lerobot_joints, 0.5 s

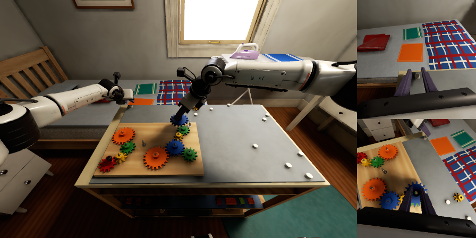R joints 100 33 -101 94 -87 56 9, 561 -52 125, 29 36 -88, 79 -61 1, 24. L joints 86 19 -105 41 -105 37 36, 807 235 59, 69 0 -72, 0 -100 0, 33. Torso joints 317. Base. Camera 152 -9 490, 73 -8 -68, -10 -99 0
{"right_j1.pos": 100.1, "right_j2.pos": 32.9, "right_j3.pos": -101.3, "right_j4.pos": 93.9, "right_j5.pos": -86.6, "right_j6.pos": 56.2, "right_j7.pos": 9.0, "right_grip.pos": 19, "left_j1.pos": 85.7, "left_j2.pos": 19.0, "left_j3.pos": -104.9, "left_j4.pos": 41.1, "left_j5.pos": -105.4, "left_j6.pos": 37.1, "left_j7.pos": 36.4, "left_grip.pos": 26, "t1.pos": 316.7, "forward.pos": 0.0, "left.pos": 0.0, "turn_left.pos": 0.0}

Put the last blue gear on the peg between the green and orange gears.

{"right_j1.pos": 99.5, "right_j2.pos": 20.1, "right_j3.pos": -101.6, "right_j4.pos": 94.5, "right_j5.pos": -89.3, "right_j6.pos": 53.9, "right_j7.pos": 15.5, "right_grip.pos": 0, "left_j1.pos": 85.8, "left_j2.pos": 19.1, "left_j3.pos": -104.9, "left_j4.pos": 41.3, "left_j5.pos": -105.4, "left_j6.pos": 37.1, "left_j7.pos": 36.5, "left_grip.pos": 26, "t1.pos": 316.2, "forward.pos": 0.0, "left.pos": 0.0, "turn_left.pos": 0.0}
